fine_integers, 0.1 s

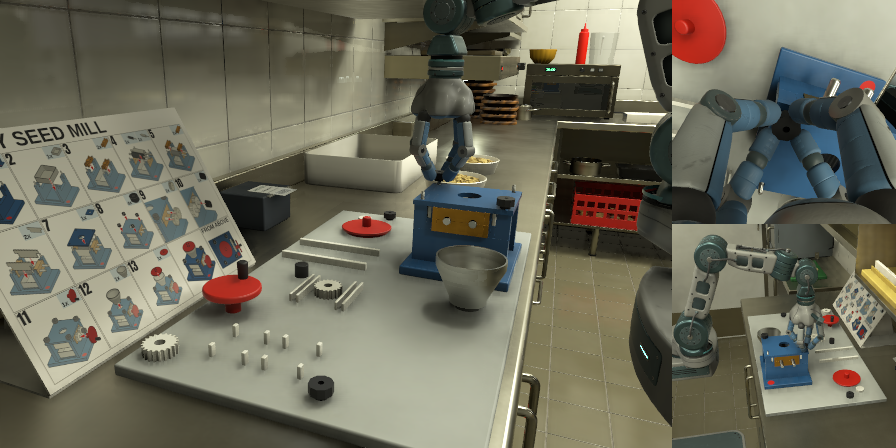R 479 -215 1009, 0 0 -100, -86 51 0, 21, tips 0 -17 157, 19 0 157, 0 22 157, -19 0 157. Base. Camera 308 717 1199, 35 -89 -30, -93 -37 1
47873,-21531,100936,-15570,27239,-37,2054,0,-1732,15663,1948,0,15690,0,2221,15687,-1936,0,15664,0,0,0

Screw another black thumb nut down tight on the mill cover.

47874,-21536,100428,-15572,27238,-35,588,0,-255,14888,-452,400,14292,-100,-579,13987,551,300,14172,17,-2,2
